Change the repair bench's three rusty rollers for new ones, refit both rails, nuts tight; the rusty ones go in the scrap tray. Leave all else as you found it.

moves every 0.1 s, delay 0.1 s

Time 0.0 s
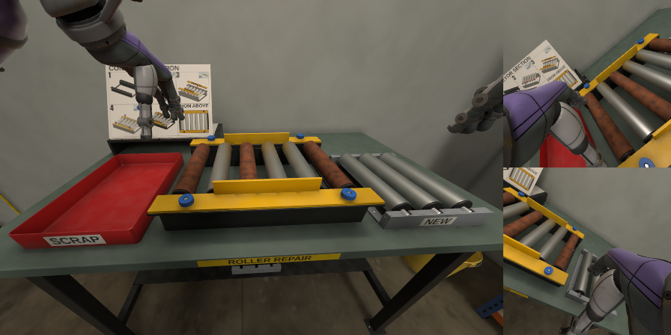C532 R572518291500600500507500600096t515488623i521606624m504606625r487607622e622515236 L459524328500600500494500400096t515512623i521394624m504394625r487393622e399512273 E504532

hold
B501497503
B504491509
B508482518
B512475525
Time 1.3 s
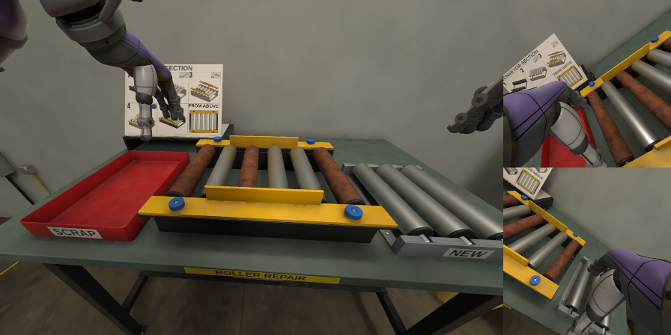C532 R572517291500600500506500600096t515488623i521606624m504606625r487607622e622515236 L459524328500600500494500400096t515512623i521394624m504394625r487393622e399512274 E504532

hold
hold
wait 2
R500501500 L500501500
Re501498498 Le499498499
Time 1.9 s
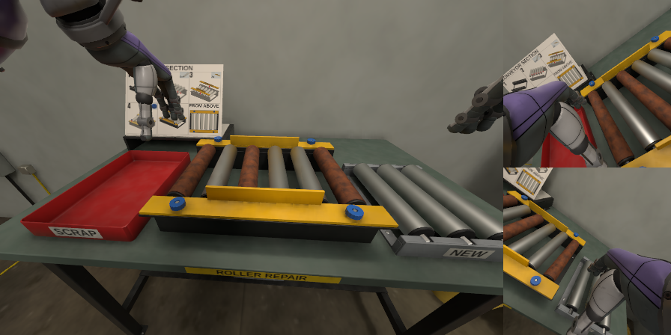C532 R572518291500600500507500600096t515488623i521606624m504606625r487607622e622515236 L459524328500600500494500400096t515512623i521394624m504394625r487393622e399512273 E504532

hold
Re502494494 Le498494497
Re502493492 Le497493496
Re503491491 Le497491496
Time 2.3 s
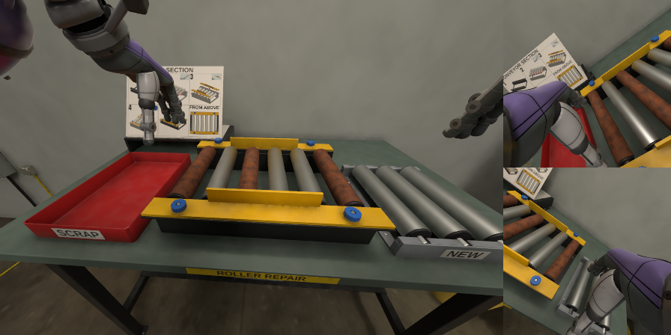C532 R572520292500600500507500600096t515488623i521606624m504606625r487607622e622516236 L459527329500600500494500400096t515512623i521394624m504394625r487393622e398513274 E504532

R500501500e503491491 Le496491496
Re503489490 L500501501e496489495
Re503489490 Le496489495
Re503488489 L500501500e496488495
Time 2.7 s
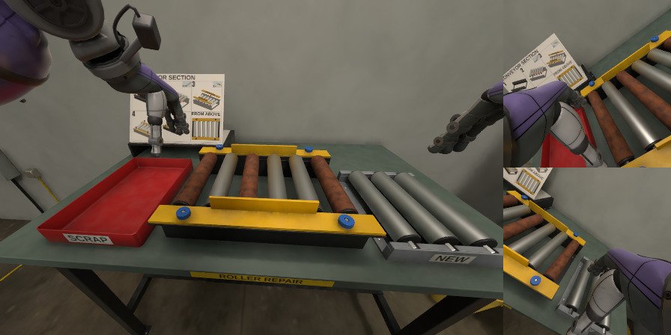C532 R572528294500600500507500600096t515488623i521606624m504606625r487607622e623520234 L459534331500600500494500400096t515512623i521394624m504394625r487393622e397516274 E504532

Re503487489 Le496487495
Re502487489 Le496488496
Re502487490 Le497487495
Re502488492 L500500500e497489496
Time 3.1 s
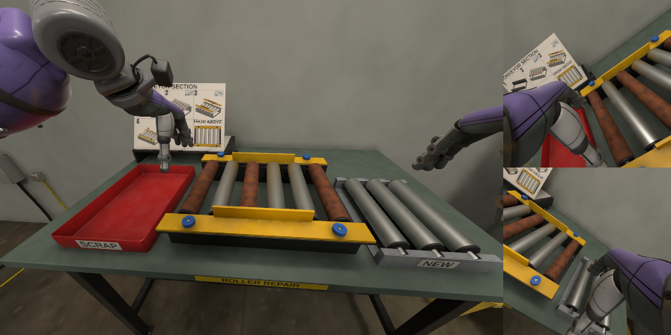C532 R572537296500600500507500600096t515488623i521606624m504606625r487607622e625523232 L460543333500600500494500400096t515512623i521394624m504394625r487393622e395520274 E504532

Re502487492 Le498489497
Re502486491 Le498487496
Re501488492 Le498488496
Re501490494 L500500500e498490497
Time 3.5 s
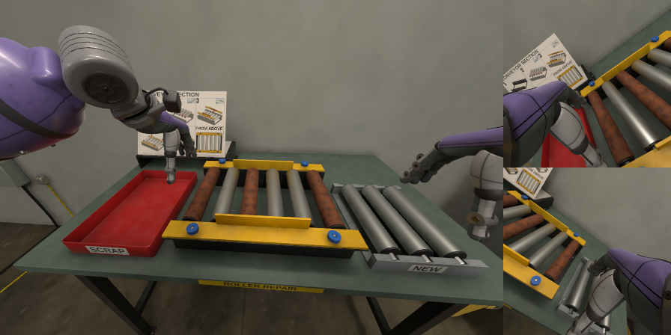C532 R572544298500600500507500600096t515488623i521606624m504606625r487607622e625525230 L460550335500600500494500400096t515512623i521394624m504394625r487393622e394522274 E504532

R500499499e501491495 L500499500e499493498
R500498500e501492496 L500498500e499493497
Re500495497 Le498495499
hold
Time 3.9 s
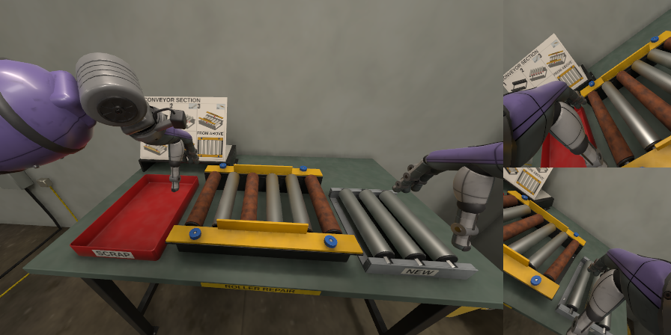C532 R572551299500600500507500600096t515488623i521606624m504606625r487607622e626528229 L460557336500600500494500400096t515512623i521394624m504394625r487393622e394525274 E504532

hold
hold
hold
E499504
E495521
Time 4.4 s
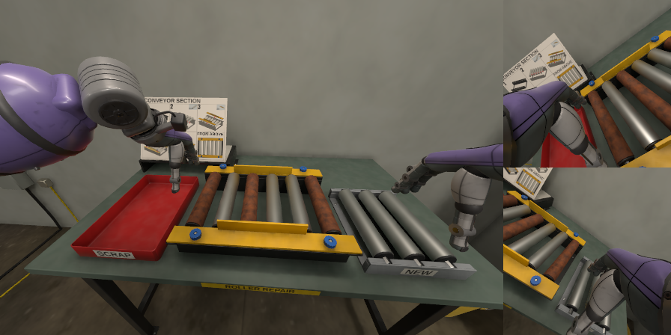C532 R572551300500600500507500600096t515488623i521606624m504606625r487607622e626528229 L460558336500600500494500400096t515512623i521394624m504394625r487393622e394526274 E504532

E488545
E484561
E485557
hold
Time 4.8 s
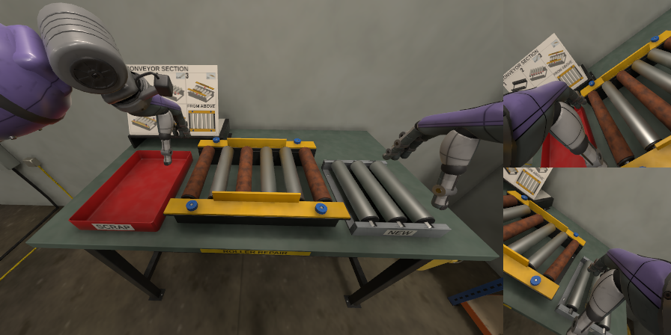C542 R569547304500600500502500600096t515488623i521606624m504606625r487607622e626524236 L455554336500600500498500400096t515512623i521394624m504394625r487393622e392521271 E501542

hold
hold
hold
hold
hold
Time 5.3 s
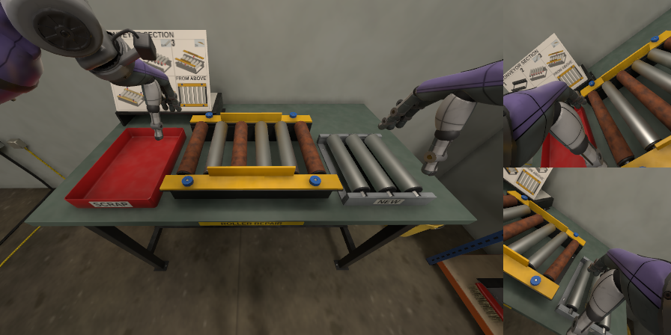C547 R567545307500600500500500600096t515488623i521606624m504606625r487607622e625522240 L452552336500600500501500400096t515512623i521394624m504394625r487393622e391520269 E500547

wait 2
Li501500500r500507501
Li502500500m501500500r500533498
Lm502500500r501561474
Li502500500r502554453
Lr500528451
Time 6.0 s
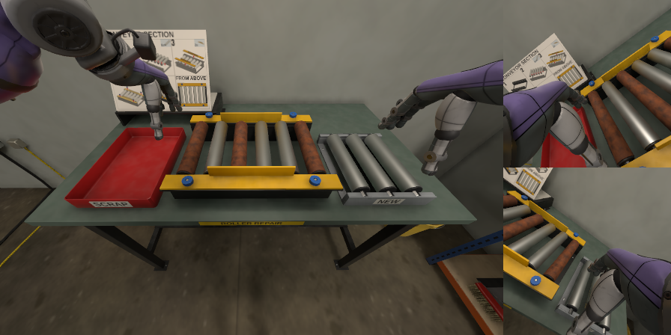C547 R567545307500600500500500600096t515488623i521606624m504606625r487607622e625522240 L452552335500600500501500400096t515512623i523394624m505394625r490445607e391520269 E500547

Lr501506471
hold
Lr501500496
hold
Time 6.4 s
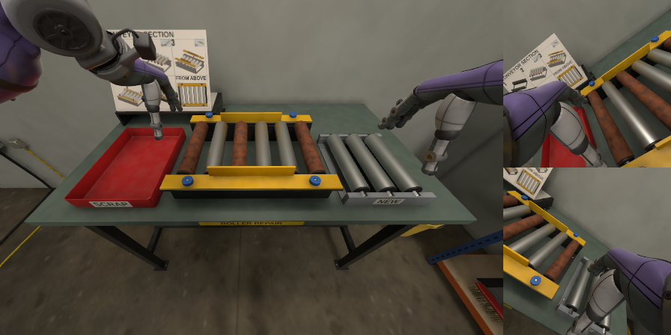C547 R567545307500600500500500600096t515488623i521606624m504606625r487607622e625522240 L452552336500600500501500400096t515512623i524395624m506394625r490460567e391520269 E500547

Ri501500500r500494501 Lr500500499
Ri502500500m501500500r500467498
Rm502500500r502439474
Ri502500500m502500500r502446453
Rr505472451
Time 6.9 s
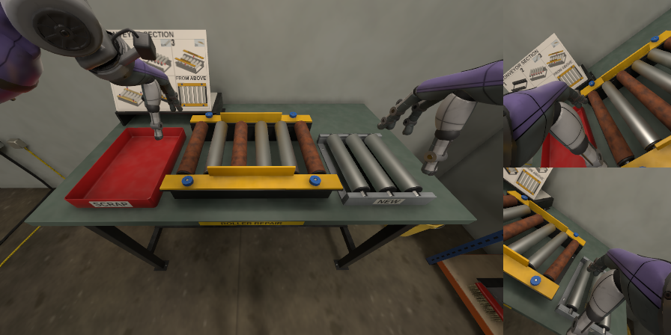C547 R567545307500600500500500600096t515488623i523605624m505606625r485568617e625522240 L452552335500600500501500400096t515512623i524395624m506394625r490460566e391520269 E500547

Rr501493474
hold
Rr500500495
R499500500
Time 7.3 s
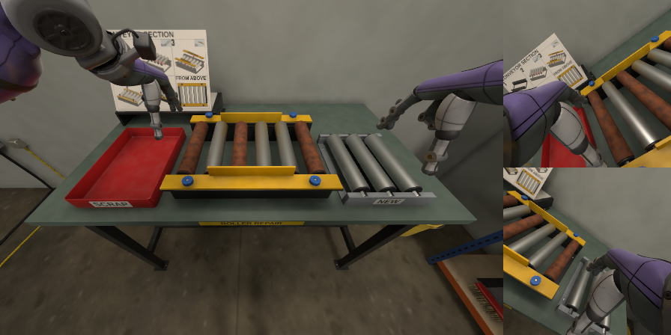C547 R567545307500600500500500600096t515488623i524605624m506606625r490539570e625522240 L452552335500600500501500400096t515512623i524395624m506394625r490460566e391520269 E500547

R497501500499500502500
R492503499497500506500
R485506499495501510500
R478507498493502514500
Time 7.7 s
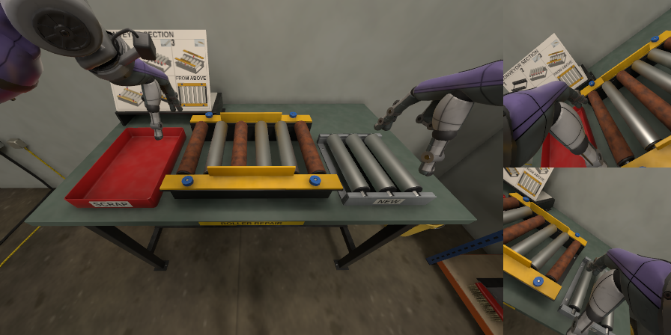C547 R565546307496600498500502600096t515488623i524605624m506606625r490540566e625522240 L452552336500600500501500400096t515512623i524395624m506394625r490460566e391520269 E500547

R471508498490503519500
R465507497487505524500
R460505495483507528500
R456502494480509531500
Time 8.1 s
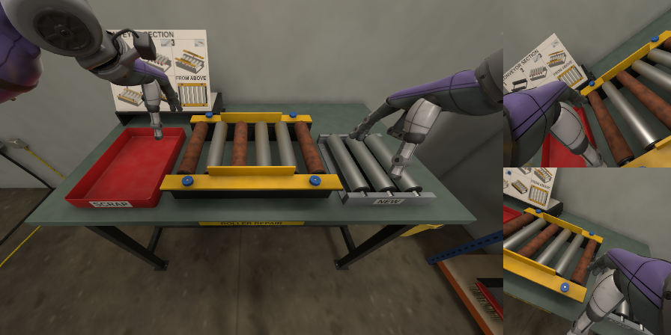C547 R553549305470594485502517599096t515488623i524605624m506606625r490540566e624522244 L452552336500600500501500400096t515512623i524395624m506394625r490460566e391520269 E500547

R453497495475512535500
R453491498470515536500
R454485502465518538500
R457480508460521540500e494515516
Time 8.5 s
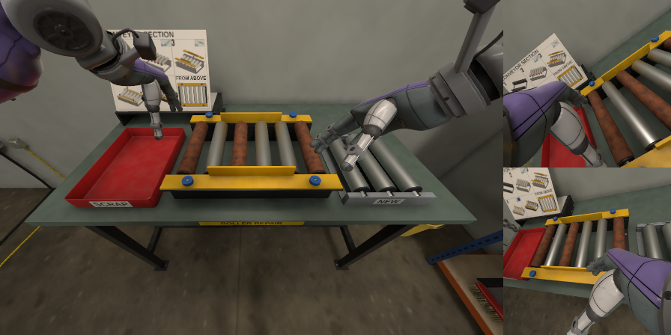C547 R534547302432566467502546589096t515488623i524605624m506606625r490540566e623524250 L452552336500600500501500400096t515512623i524395624m506394625r490460566e391520269 E500547

R463475515454523541500e494519515
R471473524448524541500
R480473533445525540500
R489477540442524539500
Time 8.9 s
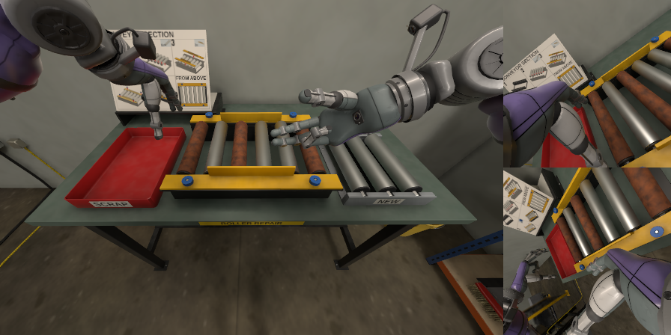C547 R514534309403486479479590538096t515488623i524605624m506606625r490540566e620531257 L452552336500600500501500400096t515512623i524395624m506394625r490460566e391520269 E500547

R498481545440523539500
R506487545441521537500
R511492542443520535500e496509504
R513497537445517532500e499502502
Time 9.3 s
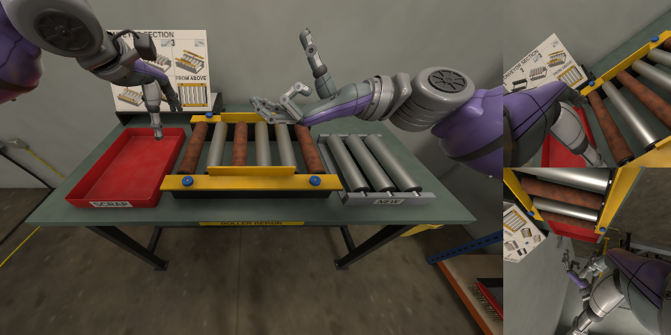C547 R513524329428446543433571477096t515488623i524605624m506606625r490540566e617538261 L452552336500600500501500400096t515512623i524395624m506394625r490460566e391520269 E500547

R514503531446516531500e499499502
R513509524447514529500
R512515517449513526500
R510519510449513524500
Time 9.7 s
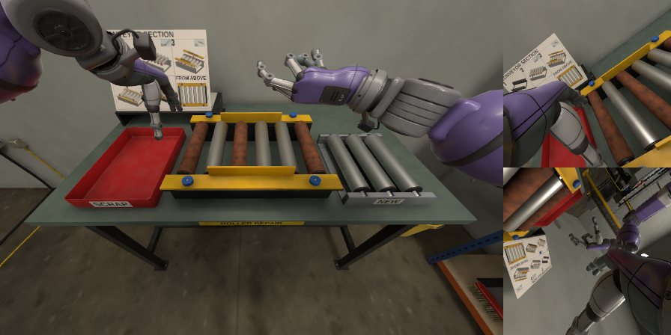C547 R520526345463478590407506463096t515488623i524605624m506606625r490540566e617538262 L452552335500600500501500400096t515512623i524395624m506394625r490460566e391520269 E500547

R509526503447514523500
R509530496446515521500
R510532490448517518500
R512530484451519514500
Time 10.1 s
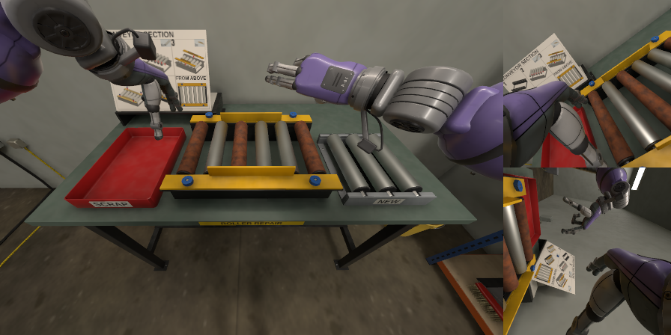C547 R524538347479541589409458498096t515488623i524605624m506606625r490540566e617535262 L452552336500600500501500400096t515512623i524395624m506394625r490460566e391520269 E500547

R513526480457520510500
R515520480463520507500e499488501
R517516480468521505500e501485499
R518512480472521503500e502487498
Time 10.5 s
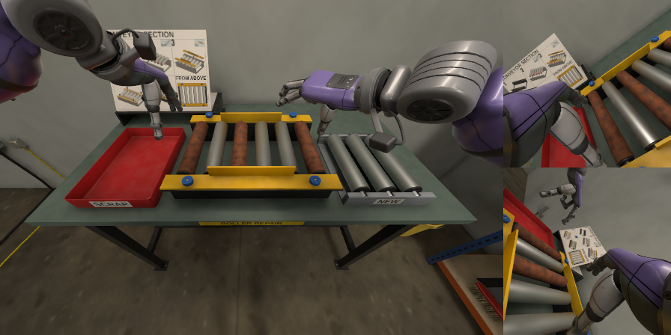C547 R529551339487582556422457545096t515488623i524605624m506606625r490540566e617532262 L452552336500600500501500400096t515512623i524395624m506394625r490460566e391519269 E500547

R517510480476520501500e500490500
R516506482480518500500e500491500
R514504484484516499500e499492501
R513503486486515499500e499493501
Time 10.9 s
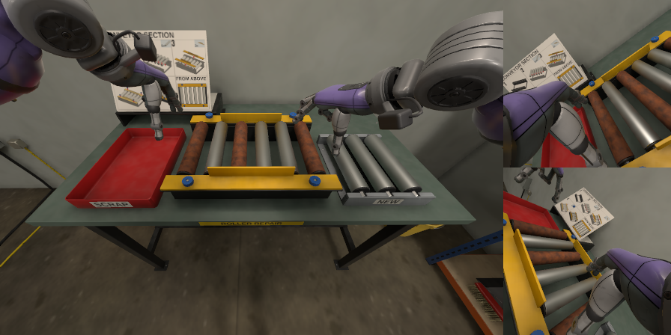C547 R538557328496598519445481581096t515488623i524605624m506606625r490540566e617527261 L452552336500600500501500400096t515512623i524395624m506394625r490460566e391520269 E500547

R511501488489513499500
R509501490492510499500
R507501493495507499500
R505500496497504499500
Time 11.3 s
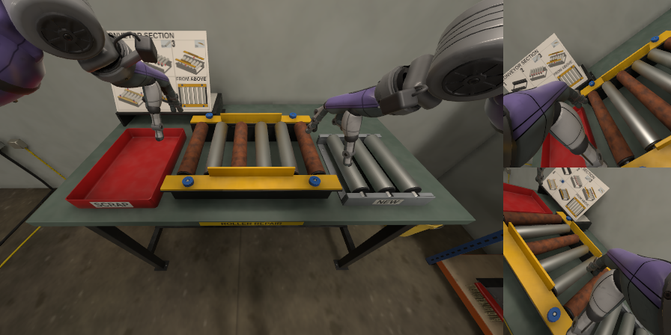C547 R543558322499600503461497592096t515488623i524605624m506606625r490540566e618525261 L452553336500600500501500400096t515512623i524395624m506394625r490460566e391520269 E500547

R502500498498502499500
hold
hold
hold
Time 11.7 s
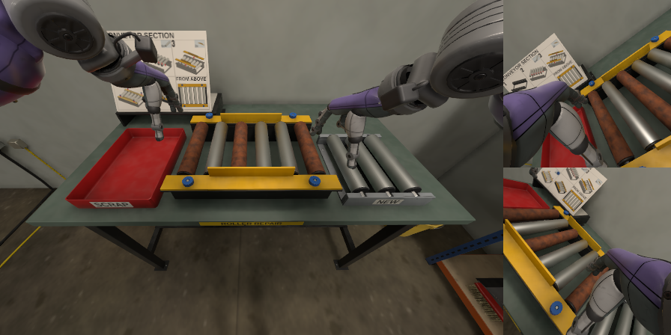C547 R544558321500600500465500594096t515488623i524605624m506606625r490540566e617525261 L452552336500600500501500400096t515512623i524395624m506394625r490460566e391520269 E500547

R498506500501499500500t500504501i500493501m500496500 L502504496501503500500t500496501i500507501m500504500
R496515499503499501500t500509501i500488501m500491500 L505511490502506500500t500491501i500512501m500509500
R494528498505500502500t500511501i500486500m500488500 L509521481503511500500t500489501i500514500m500512500
R492539497506500502500t500513500i500488500m500488500 L513531473504516499500t500487500i500511500m500512500
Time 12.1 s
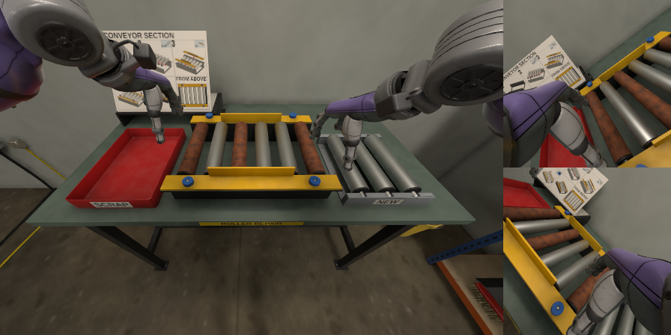C547 R543561321500600502464498593093t515492624i524598626m506602625r490540566e618526261 L453554334500600501497501400093t515508624i524402626m506398625r490460566e390521268 E500547

R493542497504500502500t500511500i500495500m500489500e501514497 L514538470504518499500t500489500i500505500m500511500
R496539498503500501500t500505500i500497500m500495500 L513542472503517499500t500495500i500503500m500505500
R499530500t500502500m500499500 L509542480502512499500t500497500m501500500
R499521500t500507500i500496500m500498500r500500499 L505539488502507499500t500492500i500505500m500502500r500500499
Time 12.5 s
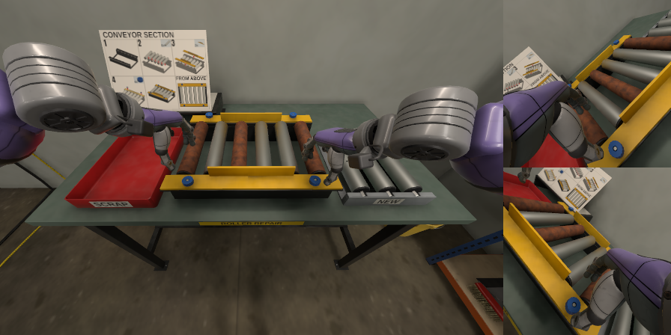C547 R541577320497600508465492593067t515506624i524587625m506588625r490540566e619532259 L459569322502600507473507404067t515494624i524412625m506412625r490460566e384528260 E500547

R500511500t500502500i500499500r500500501 L502531495t500498500i500501500m500502500r500501500
Rr500500501 L501520499r500500501e499503499
L500510500t500503500r500500501e500500500
Ri500501500 L500503500
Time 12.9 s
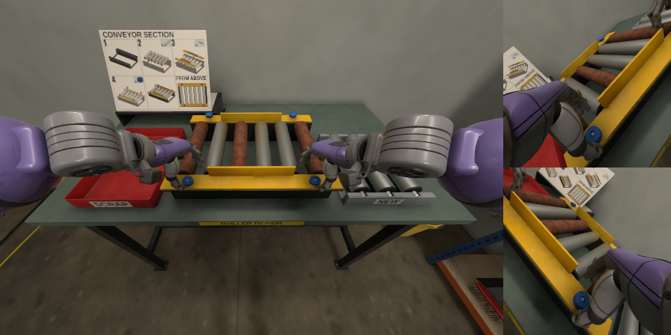C547 R541583320497600508465491593062t515509624i524585625m506587625r490540566e619534259 L460582319503600509467509406062t515491624i524415625m506413625r490460566e383533258 E500547

hold
hold
R502500512 L509501508
R503500524 L517501516
